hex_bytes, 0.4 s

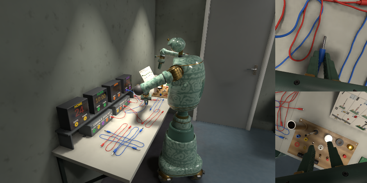R 273 424 2040, -24 97 -6, -23 0 97, 29. L 84 719 1588, 6 93 37, 99 0 -15, 12. Base. Camera 753, -1 34 94, 100 2 0

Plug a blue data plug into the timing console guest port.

4DE817AFD800800800BB76816AC4F18B180A65CFFF800800800
